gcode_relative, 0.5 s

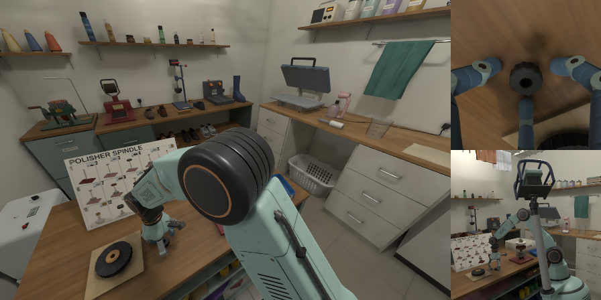R 428 211 15, 0 0 -100, -41 91 0, 59, tips 0 -38 146, 32 19 146, -32 19 146. Base. Camera 57 163 613, 72 -44 -54, -52 -85 0

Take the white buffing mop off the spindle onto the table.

G91 G1 X-0.5 Y-5.4 Z45.2 A0.3 B0.3 C-1.9 S98.2
M100 (thumb) 0.0 -23.6 -0.1
M100 (index) 20.1 11.7 -0.1
M100 (middle) -20.4 11.7 -0.1
